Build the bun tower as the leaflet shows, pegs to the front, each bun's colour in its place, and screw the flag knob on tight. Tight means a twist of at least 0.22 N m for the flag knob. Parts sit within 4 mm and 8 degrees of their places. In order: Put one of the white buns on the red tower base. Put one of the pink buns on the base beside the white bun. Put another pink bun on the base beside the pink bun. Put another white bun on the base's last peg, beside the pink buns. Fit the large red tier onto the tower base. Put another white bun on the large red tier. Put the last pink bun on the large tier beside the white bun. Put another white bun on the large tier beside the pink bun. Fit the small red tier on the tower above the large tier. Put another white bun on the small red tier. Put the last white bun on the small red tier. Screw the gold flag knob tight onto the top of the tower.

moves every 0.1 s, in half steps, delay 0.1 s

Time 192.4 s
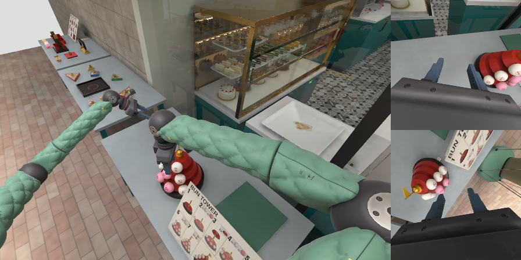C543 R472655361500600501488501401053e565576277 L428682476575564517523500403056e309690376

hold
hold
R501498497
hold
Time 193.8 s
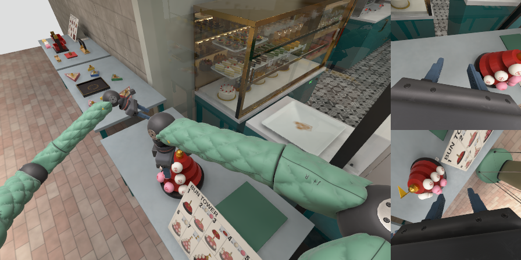C543 R472655359500600500488500401053e565576276 L428682476575564517523500403056e309690376

done
